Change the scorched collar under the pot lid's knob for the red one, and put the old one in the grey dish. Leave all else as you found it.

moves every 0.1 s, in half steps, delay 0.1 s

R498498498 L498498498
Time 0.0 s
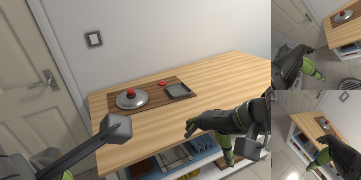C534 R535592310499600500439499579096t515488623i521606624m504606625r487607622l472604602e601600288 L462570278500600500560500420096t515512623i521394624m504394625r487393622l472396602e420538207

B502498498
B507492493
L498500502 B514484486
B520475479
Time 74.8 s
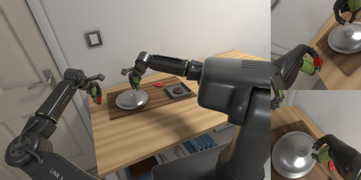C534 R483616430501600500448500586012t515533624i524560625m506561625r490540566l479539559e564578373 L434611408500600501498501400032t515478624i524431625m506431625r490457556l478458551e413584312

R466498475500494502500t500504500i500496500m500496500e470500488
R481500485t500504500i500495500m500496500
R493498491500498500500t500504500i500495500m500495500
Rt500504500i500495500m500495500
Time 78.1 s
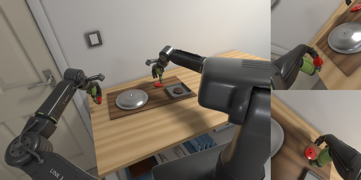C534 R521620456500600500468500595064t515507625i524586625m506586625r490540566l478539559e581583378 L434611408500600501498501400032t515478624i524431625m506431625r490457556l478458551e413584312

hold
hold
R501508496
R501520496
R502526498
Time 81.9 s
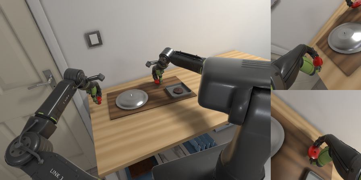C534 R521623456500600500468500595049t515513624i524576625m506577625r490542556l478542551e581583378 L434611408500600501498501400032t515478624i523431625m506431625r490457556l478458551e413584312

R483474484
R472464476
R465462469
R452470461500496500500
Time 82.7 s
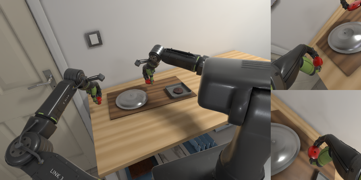C534 R504614444500600500462500592049t515513624i524576625m506577625r490542556l478542551e573577375 L434611408500600500498500400032t515478624i523431625m506431625r490457556l478458551e413584312

R429504448500486500500
R431504446500484500500
R436504449500486502500
R443502456500488502500e461498486
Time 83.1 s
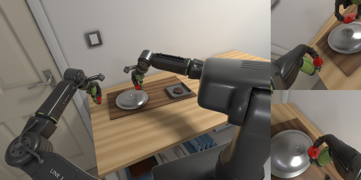C534 R488615433500600500452500588049t515513624i524576625m506577625r490542556l478542551e565578373 L434611408500600501498501400032t515478624i523431625m506431625r490457556l478458551e413584312

R454500465500490500500
R470498474500494500500
R483500484500496500500
R493500491
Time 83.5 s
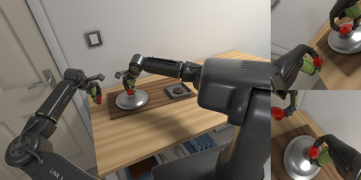C534 R477616426500600500446500584049t515513624i524576625m506577625r490542556l478542551e558578371 L434611407500600501498501400032t515478624i523431625m506431625r490457556l478458551e413584312

hold
hold
Lt501482496
hold
R502496498
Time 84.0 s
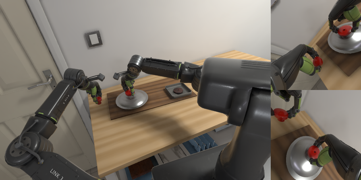C534 R475616425500600500445500583049t515513624i524576625m506577625r490542556l478542551e557578370 L434611408500600501498501400032t515478624i523431625m506431625r490457556l478458551e413584312

hold
hold
R506502501
R507506505
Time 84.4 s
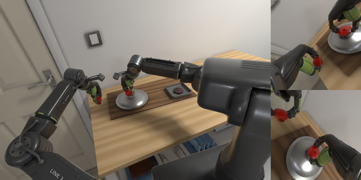C534 R475616425500600500445500583049t515513624i524576625m506577625r490542556l478542551e557578370 L434611408500600501498501400032t514478624i523431625m506431625r490457556l478458551e413584312

R507510503
R504510499
R502508498
R502508498
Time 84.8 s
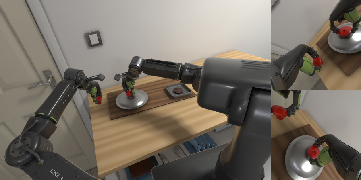C534 R476619425500600500445500583049t515513624i524576625m506577625r490542556l478542551e558580371 L434611408500600501498501400032t514478624i523431625m506431625r490457556l478458551e413584312

hold
hold
hold
R502504498
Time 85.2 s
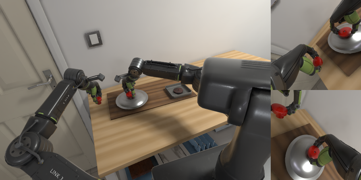C534 R476620425500600500445500583049t515513624i524576625m506577625r490542556l478542551e558580371 L434611408500600501498501400032t514478624i523431625m506431625r490457556l478458551e413584312

R502508498t500514499i500493499m500493499
R504508497t500505500i500498500m500498500
R504504499t500499500i500501500m500501500
Rt500497500i499504500m500503500
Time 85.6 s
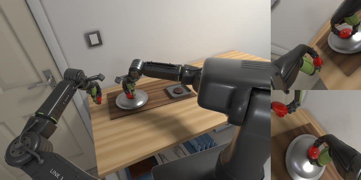C534 R476622425500600500445500583050t515512624i524576625m507578626r490542556l478542551e558581372 L434611408500600501498501400032t514478624i523431625m506431625r490457556l478458551e413584312

R502498498t500495500i500505500m500505500
Rt500495500i500508500m500508500r500500503l500499504
Rt500498500m500505500r500499504l500499503
Rr500498507l501498506
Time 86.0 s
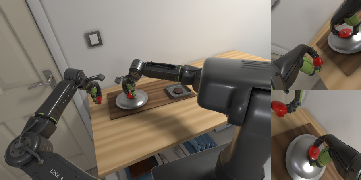C534 R476622425500600500445500583062t515507624i524583626m507584626r490542558l478541552e558581372 L434611408500600501498501400032t514478624i523431625m506431625r490457556l478458551e413584312

R504490497t500501500i500501500l500500503
R504482497t500507500i500494500m500494500r500499506l501499505
R504476499t500512500i500488500m500488500
R502474498t500512500i500488500m500488500
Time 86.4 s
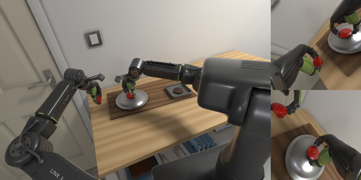C534 R476620425500600500445500583057t515510625i524583626m507583626r490540565l478540558e558580371 L434611408500600501498501400032t514478624i523431625m506431625r490457556l478458551e413584312

R506474497500498502500t500511500i500488500m500487500
R512476496503498504500t500510500i500487500m500487500 L504498499500498500500
R521486495507494507500t500510500i500488500m500488500 L515498504500490500500
R531498491512490512500t500510500i500494500m500494500e570490522 L526496508500480500500
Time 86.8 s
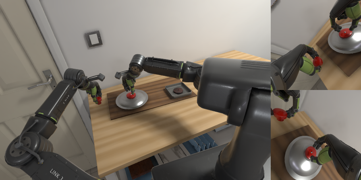C534 R477615425497600503443496582024t515525625i524564626m507564626r490540566l479539559e562578372 L434612408500600500501500400032t514478624i523431625m506431625r490457556l478458551e414584313

R539506492514488514500t500501499i500498499m500498499 L534496511500470500500
R541506490516486514500t501506498i499495499m500495498r500500498l500500499 L540496512500464500500
R539508488516486514500t500501499i500498499m500498499r500500499l500500501 L540498512500464500500
R538508486515486516500t501508499i499496499m500496499r500500499l500500499 L539496514500464500500
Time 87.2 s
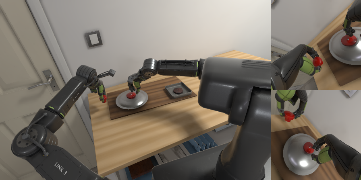C534 R484616424488598513437482576014t515531623i524560625m507560625r490540565l479539559e576577376 L441611410500600500522500403032t514478624i523431625m506431625r490457556l478458551e416581316

R539508488515488516500t501512497i499495498m499495498r500500497l500500497 L541496514500462500500e536474535
R539508488514488514500t501514496i499494498m499494497l501500497 L541496514500462502500
R535508489514486514500t499497501i501503501m500503501r500500502l500500501 L541496514500464502500
R531508491512488512500t499496502i501503502m500503502r500500502 L539498514500464500500
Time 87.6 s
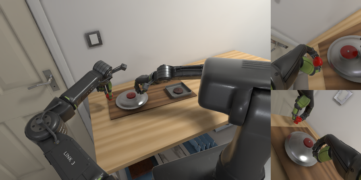C534 R493618421473593525433464565000t516542621i523555623m506555622r490540563l479539557e596582377 L451611414500600501552501414032t514478624i523431625m506431625r490457556l478458551e426575326

R525512492509492509500t499490503i501506502m501505503r500500503l500500503 L539498514500464500500
R515516494507494507500t500496502i500502501m500502501 L541498514500464500500
R508520497t500497501 L541498514500464500500
R504520497m500501500e502508502 L539498514500464500500
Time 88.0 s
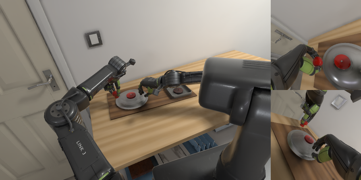C534 R496621421468590528432457560011t515534624i524560625m506559625r490540566l479539560e602586377 L458611417500600501571500430032t514478624i523431625m506431625r490457556l478458551e434573332

R502518498 L538498512500464500500
R502514498 L540498512500464500500
R502512498 L540498512500462500500
R500512498 L539498514500464500500
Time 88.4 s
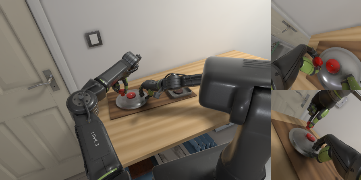C534 R496625420468590528432457559010t515535624i524560626m506560625r490540566l479539560e603588378 L467611420500600501588500452032t514478624i523431625m506431625r490457556l478458551e447572341

R500516500t500498501 L537498515500464500500
R498520500t500497501 L532498513498466500500
R498520500 L526500510498474500500
R498520500t500495501 L517500507500482500500
